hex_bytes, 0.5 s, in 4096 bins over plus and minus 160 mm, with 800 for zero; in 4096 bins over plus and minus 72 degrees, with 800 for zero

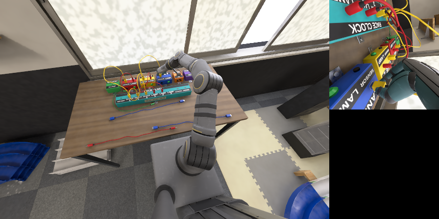R -30 556 656, -13 87 47, -97 -2 -23, 2, tips 12 30 103, 13 52 105, 6 38 53. Base. Camera 626, 0 85 53, 100 0 0

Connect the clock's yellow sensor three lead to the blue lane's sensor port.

84C7EC877800800800FFF80C80280F800800800800800800800800800
